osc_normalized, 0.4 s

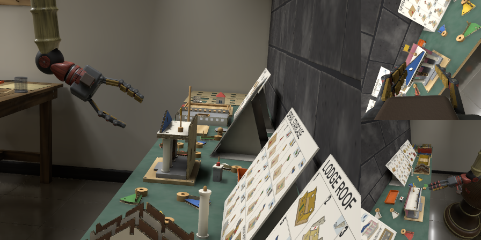R 578 21 200, 83 -26 -49, -55 -32 -77, 84. Camera 420 -1356 441, 22 96 -19, 98 -21 4

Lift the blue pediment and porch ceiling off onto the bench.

[0.156, 0.156, -0.087, 0.195, -0.401, -0.154, -0.28]
